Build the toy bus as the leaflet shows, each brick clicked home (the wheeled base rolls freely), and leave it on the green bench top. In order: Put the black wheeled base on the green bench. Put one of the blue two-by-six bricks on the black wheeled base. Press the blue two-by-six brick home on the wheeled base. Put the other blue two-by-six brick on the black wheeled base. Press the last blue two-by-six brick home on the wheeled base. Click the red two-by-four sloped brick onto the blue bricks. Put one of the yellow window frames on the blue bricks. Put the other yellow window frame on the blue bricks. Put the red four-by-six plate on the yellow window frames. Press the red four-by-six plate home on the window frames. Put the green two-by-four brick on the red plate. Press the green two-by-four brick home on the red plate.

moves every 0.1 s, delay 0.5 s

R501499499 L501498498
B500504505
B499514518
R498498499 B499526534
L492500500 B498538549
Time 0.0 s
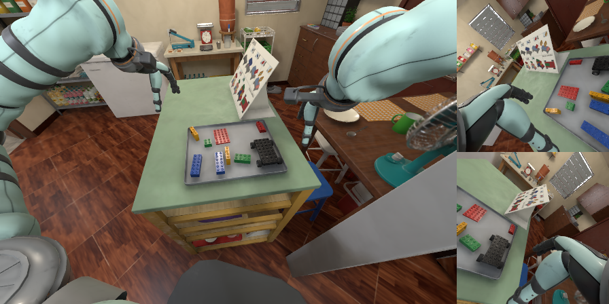C548 R543558321500600500524500597081t513490603i518589604m503590605e581479248 L457550346500600500476500403081t513510603i518411604m503411605e389535295 E514541

B496546559
B496550564
B496549564
B496544558
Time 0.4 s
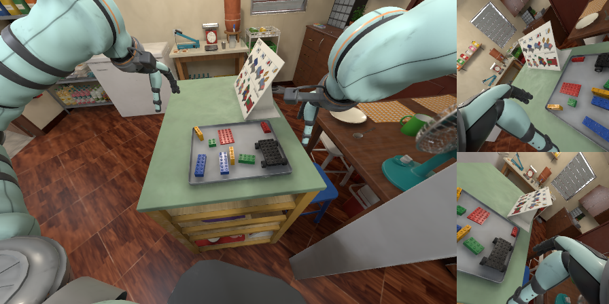C548 R543559322499600500524500597081t513490603i518589604m503590605e580479247 L457549346499600500476500403081t513510603i518411604m503411605e388535297 E514541

B497536548
B499525533
B500512515
hold
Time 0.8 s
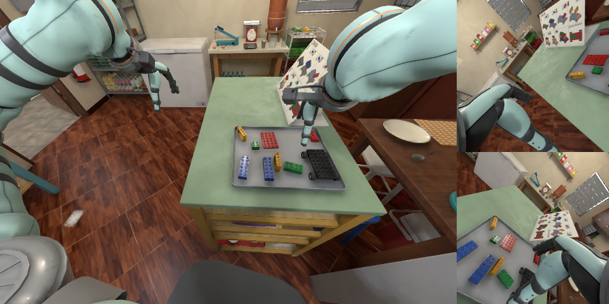C549 R543558321501600499524500597081t513490603i518589604m503590605e585479245 L457550346501600500476500403081t513510603i518411604m503411605e394535296 E514541

hold
hold
hold
hold
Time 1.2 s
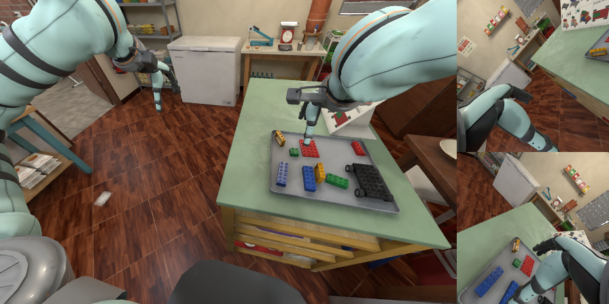C548 R544558321501600500524500597081t513490603i518589604m503590605e585479247 L459550346501600500476500403081t513510603i518411604m503411605e393535296 E514541

hold
hold
hold
hold
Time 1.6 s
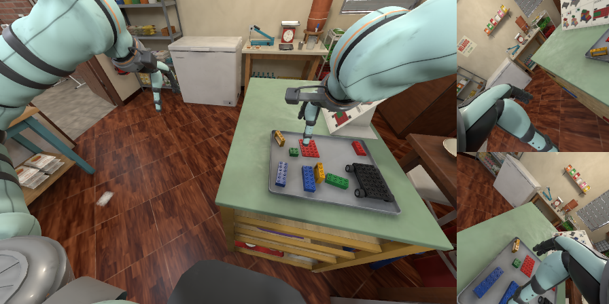C548 R543558321500600500524500597081t513490603i518589604m503590605e581480248 L457550346500600500476500403081t513510603i518411604m503411605e388535296 E514541

E499500
E486500
E459500
E427501
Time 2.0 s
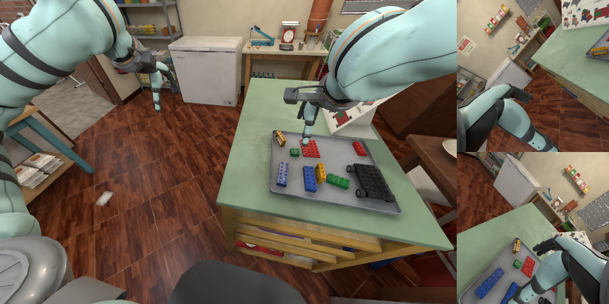C548 R543558322500600500524500597081t513490603i518589604m503590605e582479248 L458550346500600500476500403081t513510603i518411604m503411605e389535295 E514541

E405501
E402501
E420500
hold
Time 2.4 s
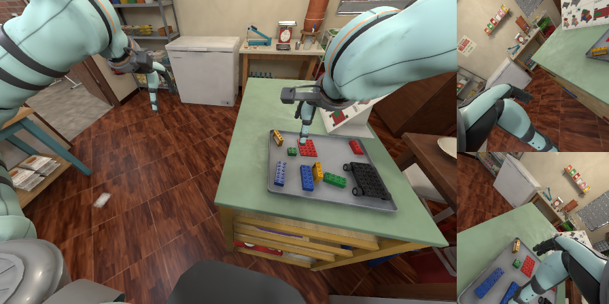C548 R540558323500600500521500598081t513490603i518589604m503590605e581479251 L454550344500600500479500402081t513510603i518411604m503411605e387535292 E512541

hold
hold
hold
hold
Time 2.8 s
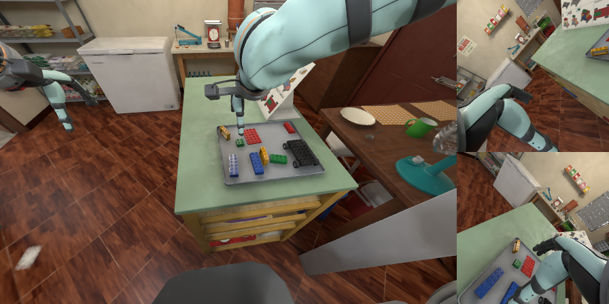C549 R502558331500600500483500599081t513490603i518589604m503590605e566479279 L414550319500600500517500401081t513510603i518411604m503411605e371535245 E490541

hold
hold
R507502502500496500500t500504501i500497501m500496500e511508510
R514507505500490500500i500495501m500495500e527519520
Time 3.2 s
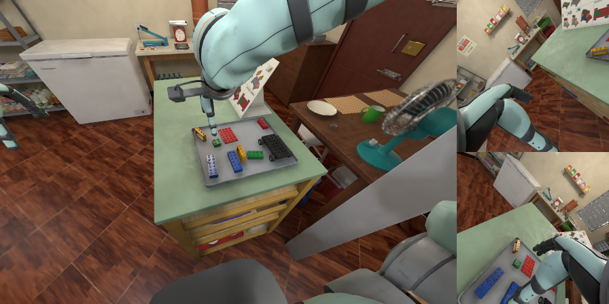C548 R490558331500600500472500596081t513490603i518589604m503590605e560479287 L404550308500600500528500404081t513510603i518411604m503411605e370535230 E483541

R526515511500482500500t500504501e548534529
R537521517500475500500t500505501i500498501m500499500e560543526
R545525521500470501500t500501500m500499500e561546516
R547528521500468501500
R547528521500467500500
R547528522501466500500
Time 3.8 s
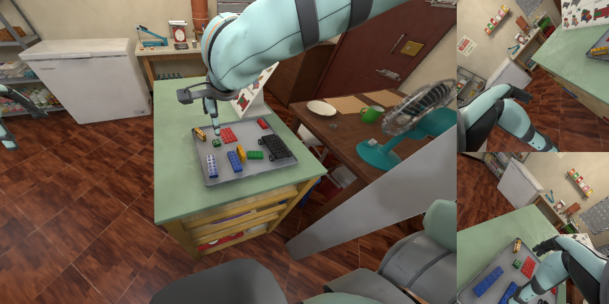C548 R493560332501600500465500594081t513493604i518586605m503587605e566483291 L404550308500600500528500404081t513510603i518411604m503411605e371535230 E483541

R547529523501466500500
R547529522501466500500
R546529522500465500500
R545528521500465500500
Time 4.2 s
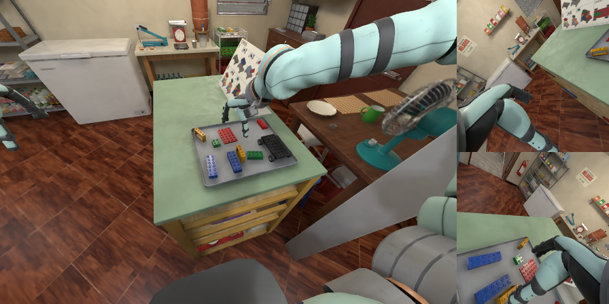C548 R510572340500600499429500570077t513495605i518584606m503585605e592503298 L404550308500600500528500404081t513510603i518411604m503411605e370535230 E483541

R542526520501468500500e495535517
R538523517501472499500e492542517
R527518512500479499500e492536513
R516511506500487499500e492524510
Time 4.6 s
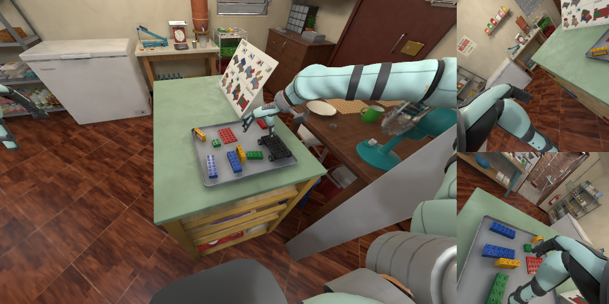C548 R531585351500600500404500526077t513495604i518584606m503584605e605521299 L404550308500600500528500404081t513510603i518411604m503411605e370535230 E483541

R507504502500494499500e495514505
R501500499e497506503
Re498500501
hold
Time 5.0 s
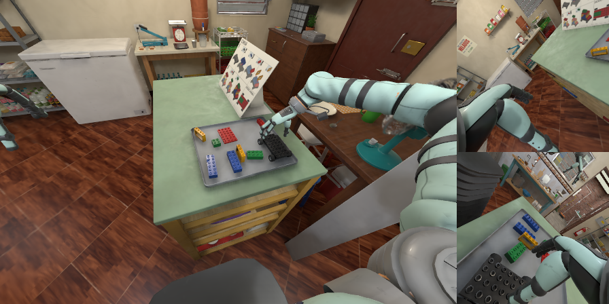C549 R550596360499600500402499479077t513494604i518584606m503584605e604536304 L404549308500600500528500404081t513510603i518411604m503411605e370535230 E483541

hold
hold
hold
R500497498
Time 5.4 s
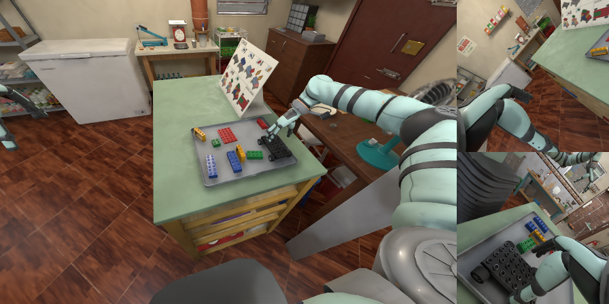C549 R554600362499600500406499467077t513494604i518584606m503584605e603543306 L404550308500600500528500404081t513510603i518411604m503411605e370535230 E483541

hold
hold
hold
R499502498
R498508498
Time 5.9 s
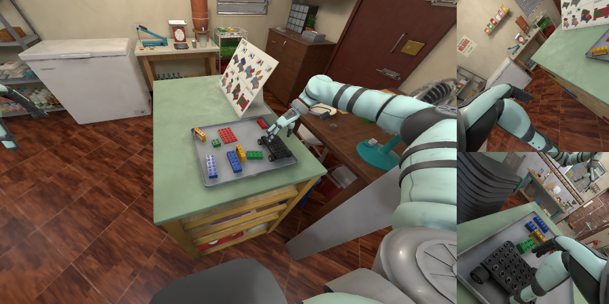C548 R554600362500600500406500467077t513494604i518584606m503584605e603543306 L404550308500600500528500404081t513510603i518411604m503411605e370535230 E483541

R497513498e499514501
R497515497e499518502
R498515497e499517501
R499513498e499516500
R500510499e498513501
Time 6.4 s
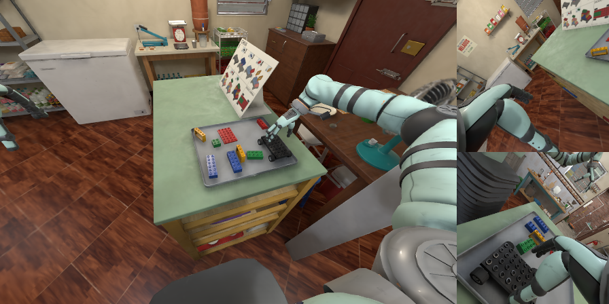C548 R554600362500600500406500467077t513494604i518584606m503584605e603543306 L404550308500600500528500404081t513510603i518411604m503411605e370535230 E483541

R500505499e498509501
R500501499
hold
hold
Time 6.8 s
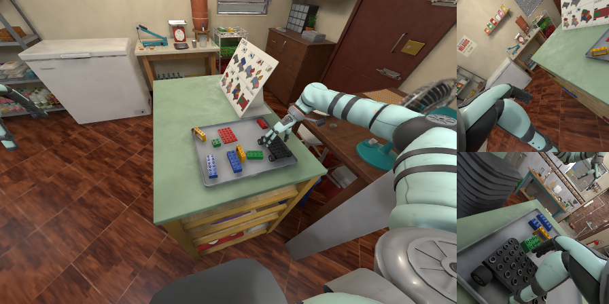C549 R553607361500600500406500467077t513494604i518584606m503584605e603549306 L404550308500600500528500404081t513510603i518411604m503411605e370535230 E483541

Rt500503500m500497500
Rt500506500i500498499m500495500
R500499499m500495500
Rt500505500i500498499m500495500
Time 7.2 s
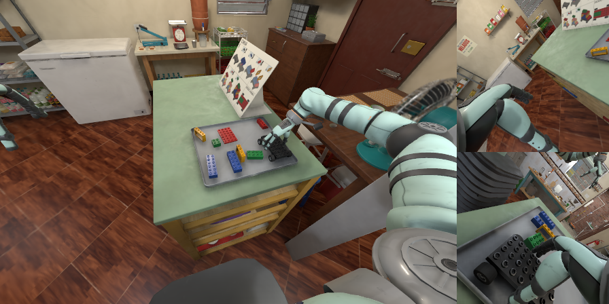C549 R553610361500600500406499467077t513494604i518584606m503584605e603553306 L404550308500600500528500404081t513510603i518411604m503411605e370535230 E483541

Rt500505500i500496500m500495500
Rt500506500i500494500m500495500
Rt500501500i500494500m500495500
Rt500499500i500495500m500499500
Rt500504500i500498500
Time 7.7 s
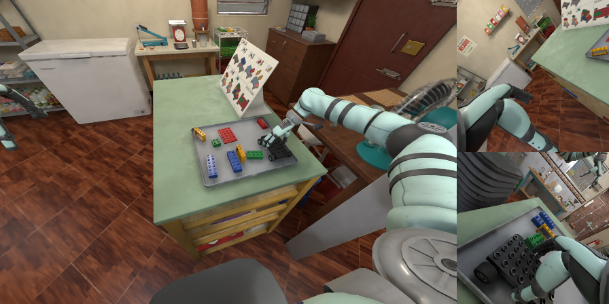C549 R553610361500600500406500467068t513500604i518581605m503580605e603553306 L404550308500600500528500404081t513510603i518411604m503411605e370535230 E483541

Rt500513500i500495501m500498500
Rt500521499i500491500m500495499
Rt501521499i500489500m500494499
Ri500488500m500492500
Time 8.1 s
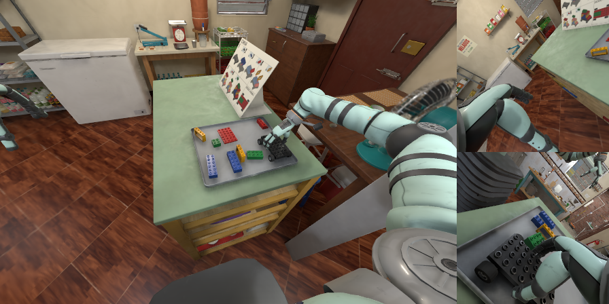C549 R553610361500600500406499467061t513502604i518576605m503576605e603553306 L404550308500600500528500404081t513510603i518411604m503411605e370535230 E483541

Rm500492500
hold
hold
R500493499
R499485498
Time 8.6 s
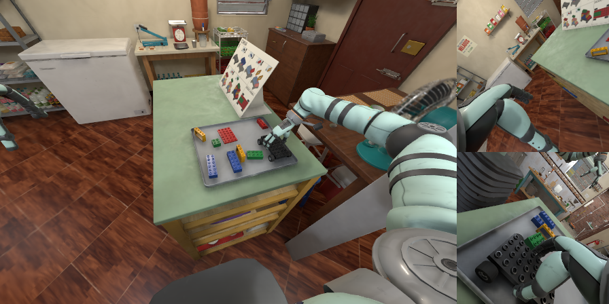C549 R553610361500600500406499467059t513505604i518576605m503576605e603553306 L404550308500600500528500404081t513510603i518411604m503411605e370535230 E483541

R494474497
R486465495
R472464492
R459469489
R449480487
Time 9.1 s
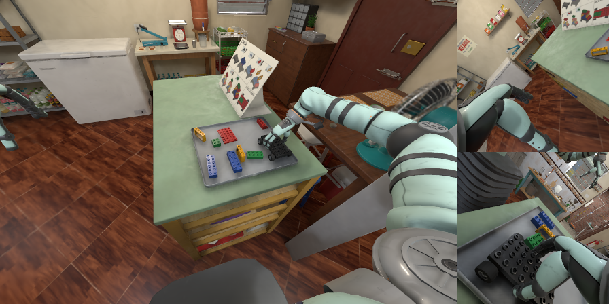C549 R553608361500600500406500467059t513504605i518575605m503576605e603552306 L404550308500600500528500404081t513510603i518411604m503411605e370535230 E483541

R443491486e479498514
R442497485
R442500485
R442502485500501501500
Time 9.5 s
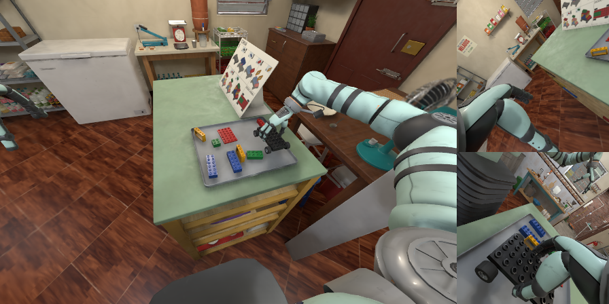C549 R544595359500600500406500467059t513504605i518575605m503576606e602547307 L404550308500600500528500404081t513510603i518411604m503411605e370535230 E483541

R442501485
R442501485e461502515
R442502485e458501513
R442502485e455503511
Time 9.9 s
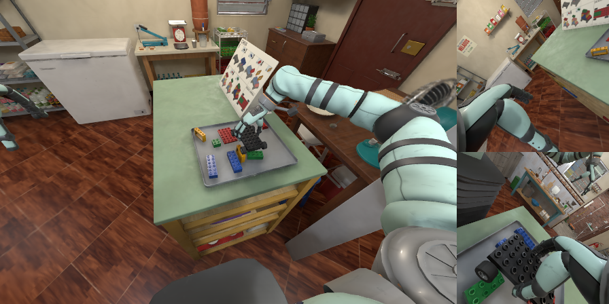C549 R519592353500600500406500467059t513504605i518575605m503576606e594546312 L404550308500600500528500404081t513510603i518411604m503411605e370535230 E483541

R443503485501501501500e454504508
R445508486e453507505
R449513487e453510502
R460519490e462513499
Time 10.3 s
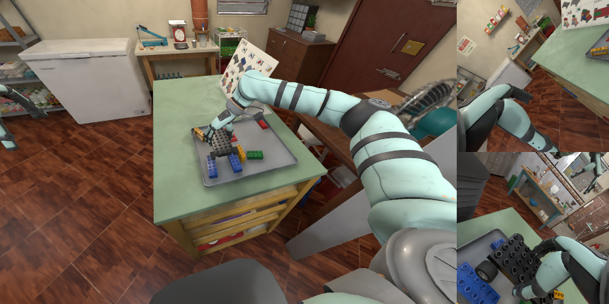C549 R493593347500600499405500468058t513504605i518575605m503576606e579547319 L404550308500600500528500404081t513510603i518411604m503411605e370535230 E483541

R474523493
R488523496
R497520498
R501514499
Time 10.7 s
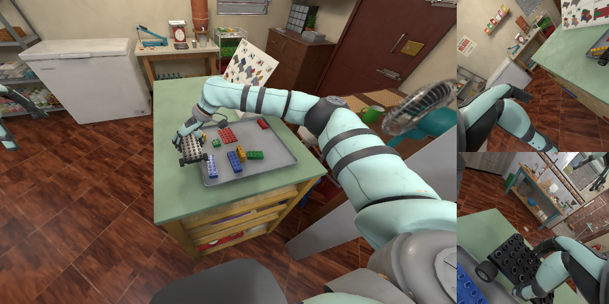C548 R468596341500600499405500468058t513504605i518575605m503576606e559548323 L404550308500600500528500404081t513510603i518411604m503411605e370535230 E483541

R502509499
R502506500
R501503500
R501501499
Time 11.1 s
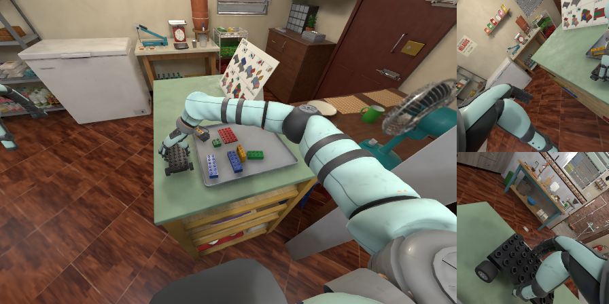C549 R458606339500600500405500468058t513504605i518575605m503576606e548554322 L404550308500600500528500404081t513510603i518411604m503411605e370535230 E483541

R501501499
hold
hold
hold
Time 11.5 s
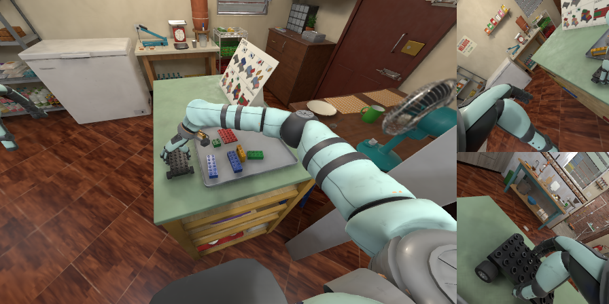C549 R458611339500600500405500469058t513504605i518575605m503576606e547557322 L404550308500600500528500404081t513510603i518411604m503411605e370535230 E483541

hold
R503499499
hold
hold
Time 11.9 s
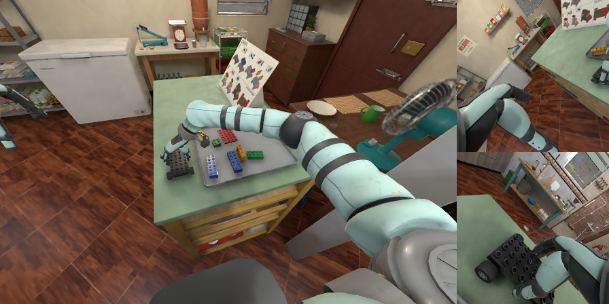C548 R458611339500600500405500469058t513504605i518575605m503576606e547558322 L404550308500600500528500404081t513510603i518411604m503411605e370535230 E483541

hold
Rt502518499i499490500m500493499
Rt501506502i499503499m500500499
Rt500488499i499520493m500510497
Rt502471490i500530487m500526491
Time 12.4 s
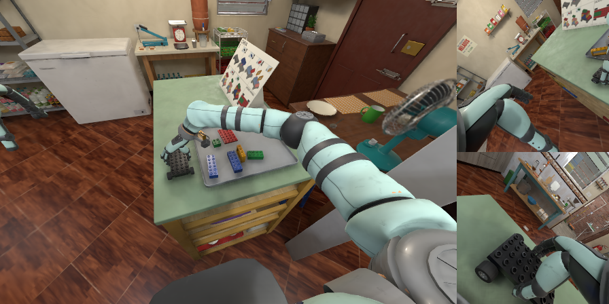C548 R458611339500600500405500469058t513505605i518575605m503576606e547558322 L404550308500600500528500404081t513510603i518411604m503411605e370535230 E483541

Rt499468486m500529489
Rt499476486
Rt499488491i500508495
Rt500495495m500506495
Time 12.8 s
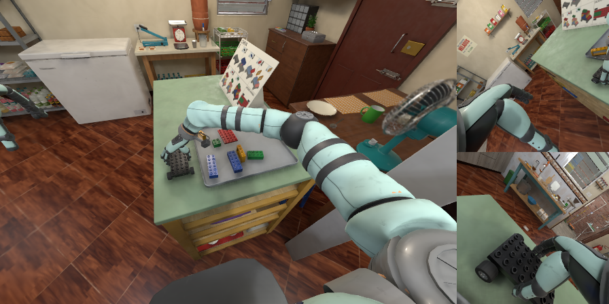C548 R458612339500600500405500468059t513504605i518576605m503576605e547558322 L404550308500600500528500404081t513510603i518411604m503411605e370535230 E483541

Rm500504497
R502496499500501500500i500501499
R503491499
R508489499500505500500
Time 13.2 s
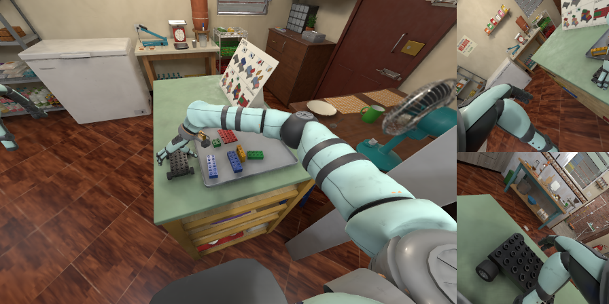C549 R458612339500600500405500469081t513474594i518605593m503605595e547558322 L404550308500600500528500404081t513510603i518411604m503411605e370535230 E483541

R515489500500512500500
R523490501500519500500
R530492501500525500500
R534494501500529500500t499505505i500494505m500494505e537473498
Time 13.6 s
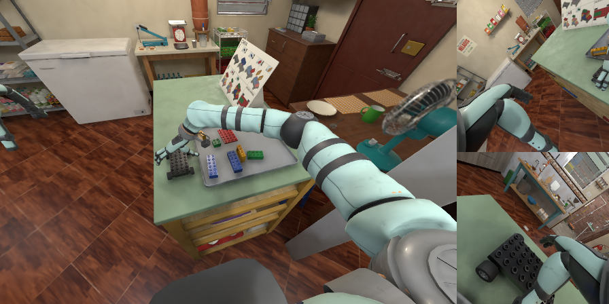C549 R458611339500600500405500469081t513469589i518610590m503610591e547558322 L404550308500600500528500404081t513510603i518411604m503411605e370535230 E483541

R536495501500530500500t499510508i500490508m500490508e533472496
R536495501499531500500t500505505i500498501m500499500
R535494501499531500500t500499498i500498501m500498501
R536494502500531500500t500499499i500497502m500496502
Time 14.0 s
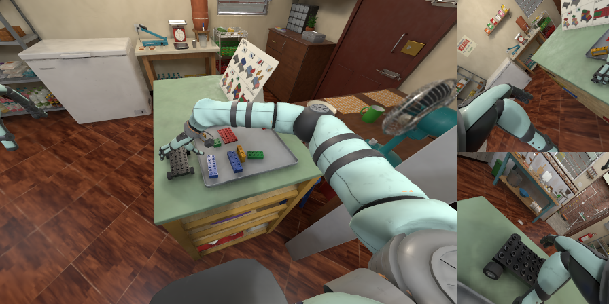C549 R464607339500600500401500486081t513469589i518610590m503611591e556553323 L404550308500600500528500404081t513510603i518411604m503411605e370535230 E483541

R536495502500531500500i500496503m500495504
R536495502499531500500t500502502i500496503m500496503
R536495502499532500500t500503502
R534495502500530499500t500504503
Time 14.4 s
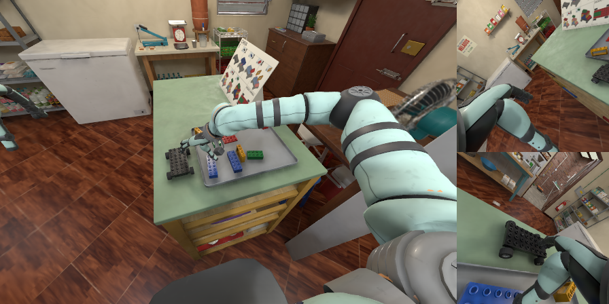C549 R479605340500600501405500531081t513476595i518603595m503604597e571541321 L404550308500600500528500404081t513510603i518411604m503411605e370535230 E483541

R530495502500527499500t500502501i500498501m500499501
R524496501500522499500t500507503i500494502m500497501
R516498500500514499500t500501500i501500500m500499500
R509498500500507499500i500502499m500501499
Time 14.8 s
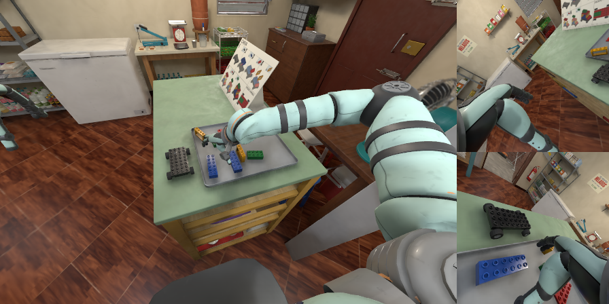C549 R495603341499600500430499571081t513475595i518600597m503601598e583537317 L404550308500600500528500404081t513510603i518411604m503411605e370535230 E483541

R504498500500503499500
Rt500499500
R500499499i500501500
hold
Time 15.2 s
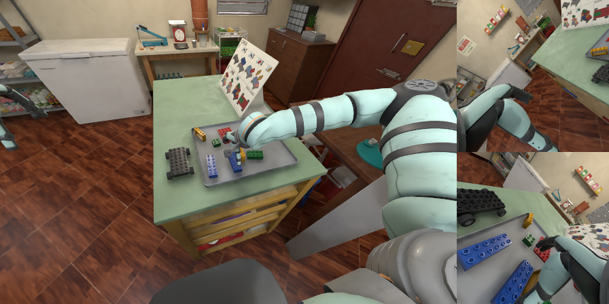C549 R508602342499600501464499593081t513479597i518597599m503599600e588535315 L404550308500600500528500404081t513510603i518411604m503411605e370535230 E483541

hold
hold
R500499499
hold
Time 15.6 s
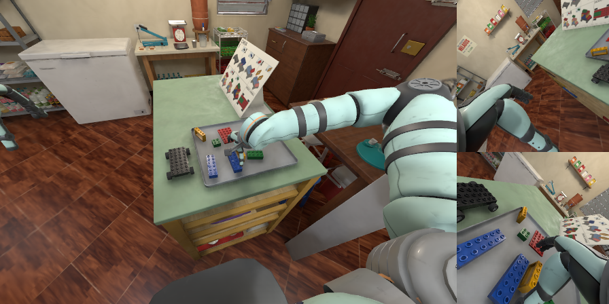C549 R510602342500600501470499595081t513479597i518599598m503600599e589534314 L404550308500600500528500404081t513510603i518411604m503411605e370535230 E483541

hold
R501502499
R501506499
R501511499
R501514500
R501514500
R501513499
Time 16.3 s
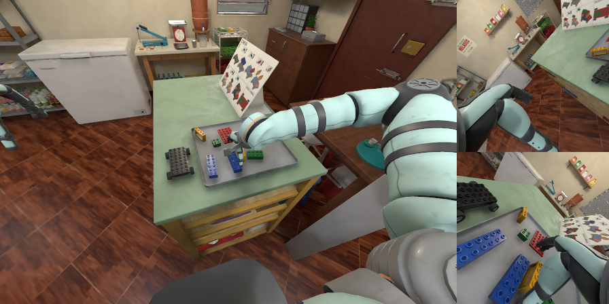C549 R510602342500600501470499595081t513479598i518600598m503600599e588535315 L404550308500600500528500404081t513510603i518411604m503411605e370535230 E483541

R501512498
R501511499
R501507499
R500503499
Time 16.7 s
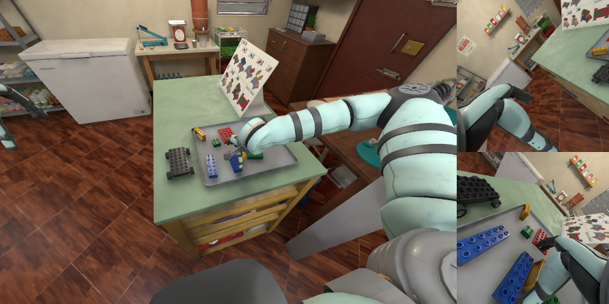C549 R510607342500600501470500595081t513479598i518600598m503600599e588538315 L404550308500600500528500404081t513510603i518411604m503411605e370535230 E483541

R500501499
hold
hold
Rt500502501i500496502m500498501
